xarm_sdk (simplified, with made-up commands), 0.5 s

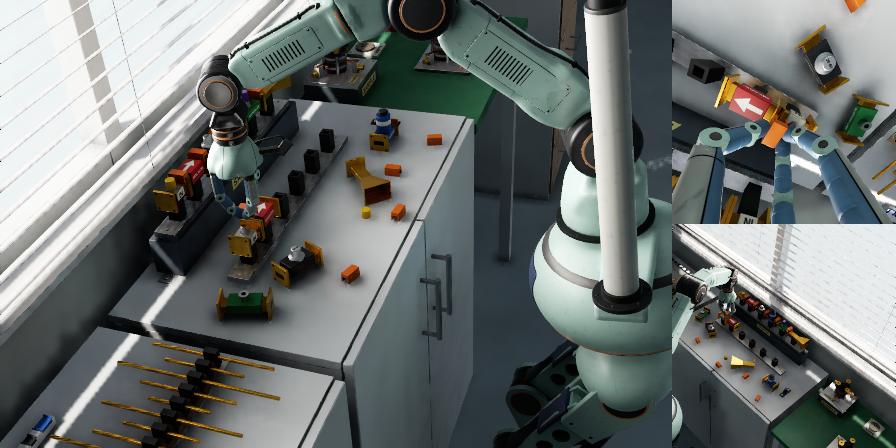R 556 190 114, 0 0 -100, 0 100 0, 9, tips 0 -27 146, 5 2 147, -6 2 148. Base. Camera -125 1326 1002, 33 -74 -58, -93 -35 -9
arm.set_servo_cartesian([555.8, 189.6, 114.3, 179.8, -0.2, 179.8])
arm.set_gripper_position(56)
arm.move_thumb(0.0, -26.5, 146.4)
arm.move_index(5.5, 1.7, 147.4)
arm.move_middle(-5.7, 1.7, 147.7)
base.move(0.0, 0.0, 0.0)

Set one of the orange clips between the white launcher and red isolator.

arm.set_servo_cartesian([553.7, 187.0, 101.5, 180.0, 0.2, 179.3])
arm.set_gripper_position(58)
arm.move_thumb(0.0, -18.2, 143.7)
arm.move_index(-8.6, -4.6, 138.8)
arm.move_middle(8.7, -5.2, 139.1)
base.move(0.0, 0.1, 0.0)
